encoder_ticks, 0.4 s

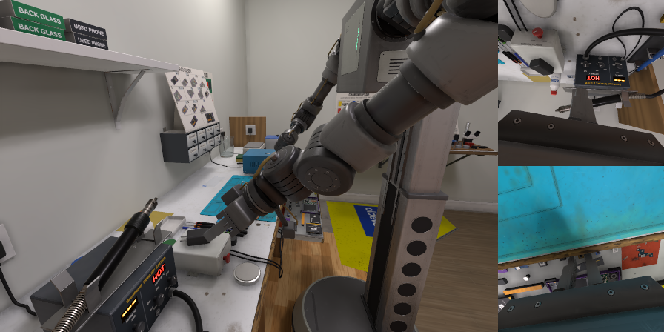R joints 27 27 -79 90 -60 -52 -45, 296 -175 42, 0 -1 -100, -5 -100 1, 18. L joints 34 76 -86 110 13 -30 69, 474 462 259, 75 -6 -66, 19 97 13, 0. Torso joints 915. Base. Camera 329 843 528, 16 -94 -30, -99 -16 -3
2361,2361,1150,3077,1363,1451,1538,18,2432,2914,1064,3304,2194,1705,2835,0,915,0,0,2048

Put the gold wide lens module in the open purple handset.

2362,2356,1145,3047,1395,1466,1506,18,2432,2914,1064,3303,2194,1705,2835,0,915,0,0,2048
